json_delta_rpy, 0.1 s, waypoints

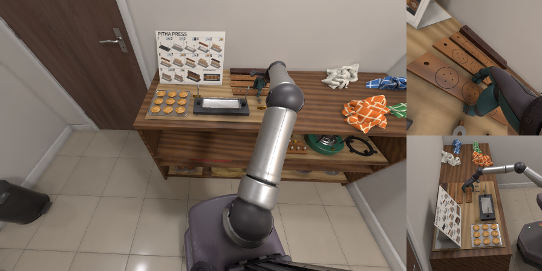R 736 -332 27, 2 0 -100, 98 -21 2, 66, tips 15 6 125, 24 87 125, 6 88 125, -10 40 66, -21 39 59. Base. Camera 16 139 600, 60 -10 -80, -17 -98 0

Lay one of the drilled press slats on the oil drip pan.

{"arm": {"position": {"x": 0.1, "y": 0.0, "z": -1.3}, "rotation": {"roll": 0.0, "pitch": 0.1, "yaw": 0.0}, "grip": 0.62, "thumb": {"thumb_x": 0.0, "thumb_y": 5.2, "thumb_z": 0.0}, "index": {"index_x": 0.0, "index_y": -5.0, "index_z": 0.0}, "middle": {"middle_x": 0.0, "middle_y": -5.0, "middle_z": 0.0}, "ring": {"ring_x": 0.0, "ring_y": 0.0, "ring_z": 0.1}, "little": {"little_x": -0.4, "little_y": 0.0, "little_z": 0.4}}}
